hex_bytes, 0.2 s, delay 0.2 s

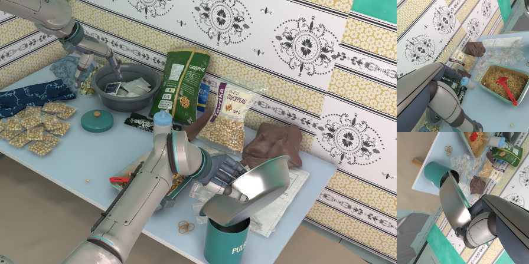R 160 774 816, 87 46 -17, -7 46 89, 0, tips 16 41 121, 21 54 121, 5 52 123, -13 53 119, -28 63 107. L -195 751 1198, 0 100 0, -87 0 -50, 93, tips 15 10 122, 21 -103 119, 4 -105 123, -13 -106 119, -28 -102 98. Camera 1095, 5 60 80, 100 -9 0

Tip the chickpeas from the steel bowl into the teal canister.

7F97CD82F8587DF7D1FFF800800800800800800800800800800800800800800800800800800800800800000800800800800800800800800800800800800800800800
